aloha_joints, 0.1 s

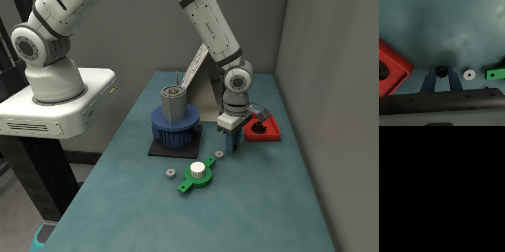R joints 5 50 99 0 31 -152, 612 -46 17, 0 0 -100, -54 -84 0, 24. Torso joints 496. Base. Camera 581 -628 491, -14 81 -57, 99 15 -3
[0.082, 0.864, 1.732, -0.003, 0.541, -2.646, 0.22, 0.496, 0.000, 0.000, 0.000]

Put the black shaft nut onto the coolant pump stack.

[0.082, 0.864, 1.732, -0.003, 0.541, -2.646, 0.00, 0.496, 0.000, 0.000, 0.000]
